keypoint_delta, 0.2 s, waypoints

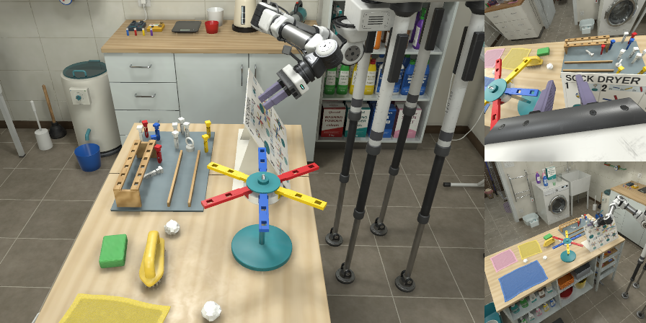R 62 561 1124, -81 55 -20, -24 1 97, 40. Base. Camera 1741, 0 57 82, 100 1 0

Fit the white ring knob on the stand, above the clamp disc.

R500500500 B502466500
